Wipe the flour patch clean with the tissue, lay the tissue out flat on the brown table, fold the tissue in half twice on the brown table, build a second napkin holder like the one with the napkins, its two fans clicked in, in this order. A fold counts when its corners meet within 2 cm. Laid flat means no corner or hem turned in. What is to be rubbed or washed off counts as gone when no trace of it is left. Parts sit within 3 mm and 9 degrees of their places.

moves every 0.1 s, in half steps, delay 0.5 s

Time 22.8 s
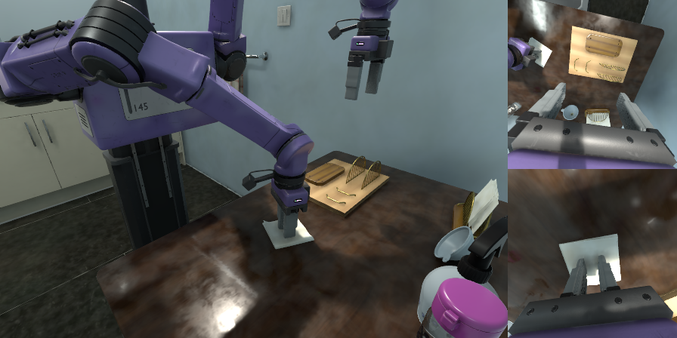C527 R518605371500600499472501596024e452503349 L567534414500600500573500568094e489452430

R495464503498496499500 L489534460481560505497
R489470504494490495500 L487538456479568506500
R486480504486484491497e492464504 L486538455479570506500e548500527
R482490506482478488500e492470501 L487540453478570505500e549504522
R481494508480476486500e492474501 L486540455478568505496
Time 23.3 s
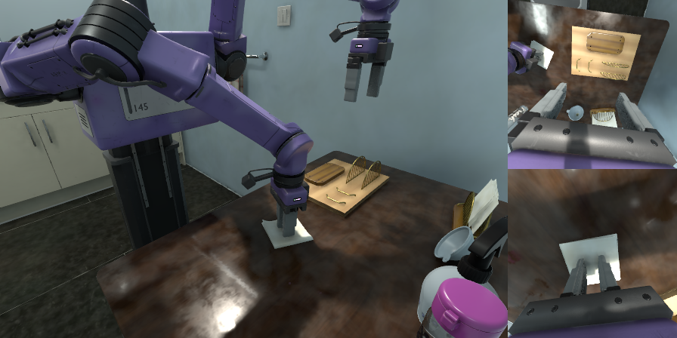C527 R517604371500600499472501596025e452502349 L566536412499600497580503560091e490452432

R480494509480476486500e493474505 L486538455478568505500
R480494512480476486500e494474508 L484538456478568505500
R480494512480476486500e493478505 L484538456478570505500
R480496512482476488500e493484499 L486538457478570505497
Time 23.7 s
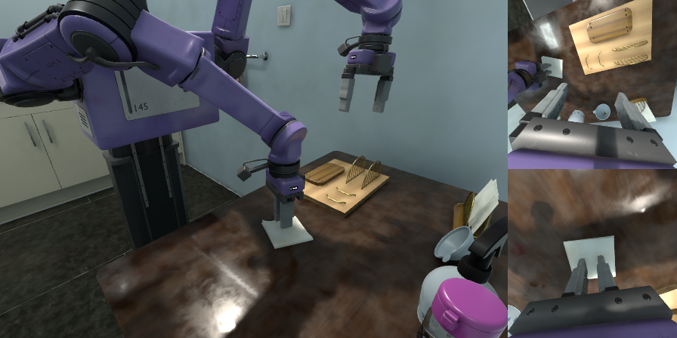C527 R516599372504600494465507594022e451496349 L564542404492599487597511522088e497451437

R478496511482476488500e494490495 L486538457478570505500
R478496511480476486497e494494492 L485538459478568505500
R478494511481476485500e495498491 L483538460478568505500
R480494512481476485500e496500492 L483538460478568505496
